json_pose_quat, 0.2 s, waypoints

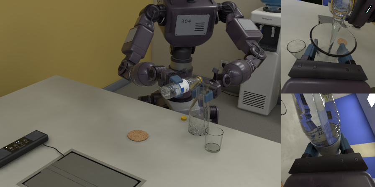R 826 -269 271, 96 28 -5, 6 -6 100, 57. L 761 -136 196, 55 -82 -17, -83 -56 0, 61. Camera 2257 -735 918, -89 19 -41, 20 98 2
{"right": {"position": [0.826, -0.269, 0.271], "rotation": [0.393, 0.455, 0.562, 0.568], "gripper": 0.057}, "left": {"position": [0.761, -0.136, 0.196], "rotation": [0.303, 0.677, -0.357, 0.568], "gripper": 0.061}}

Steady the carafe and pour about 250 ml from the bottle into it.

{"right": {"position": [0.826, -0.269, 0.274], "rotation": [0.398, 0.449, 0.564, 0.567], "gripper": 0.054}, "left": {"position": [0.761, -0.135, 0.195], "rotation": [0.304, 0.680, -0.357, 0.564], "gripper": 0.053}}
